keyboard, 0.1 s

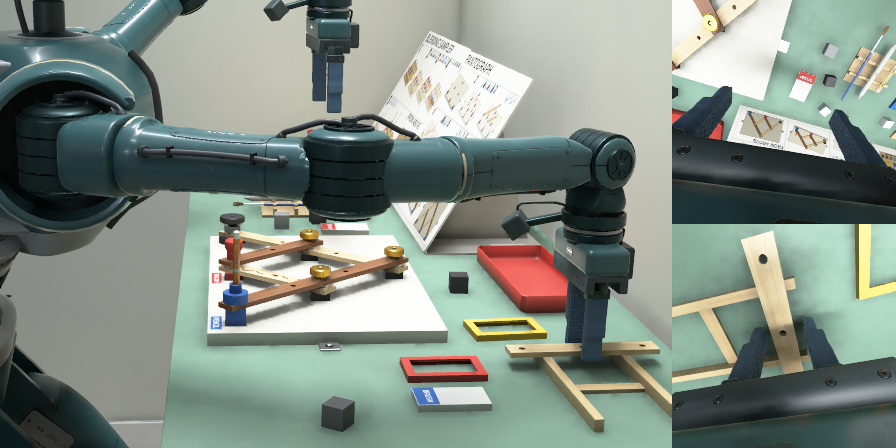R 287 433 1183, 0 100 -1, -13 1 99, 42. L -9 235 1679, 0 100 0, -19 0 98, 110. Base. Camera 442, 1 25 97, 100 -2 0

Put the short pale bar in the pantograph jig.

R> x23
